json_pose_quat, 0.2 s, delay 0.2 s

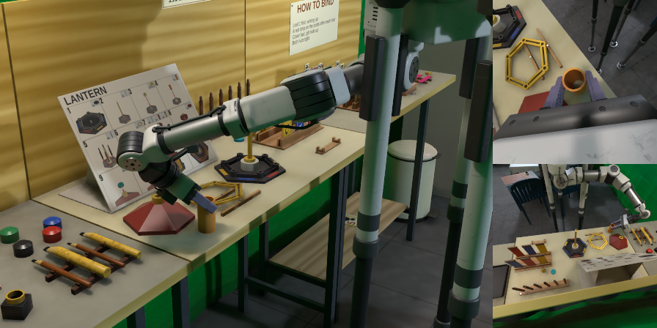R 325 455 67, -1 -71 -70, -100 1 0, 39. Base. Camera -784 1062 677, 78 -50 -38, -54 -84 0
{"arm": {"position": [0.325, 0.455, 0.067], "rotation": [0.273, 0.648, -0.657, 0.272], "gripper": 0.039}, "base": [0.000, 0.000, 0.000]}

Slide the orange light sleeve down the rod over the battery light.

{"arm": {"position": [0.326, 0.454, 0.101], "gripper": 0.035}}
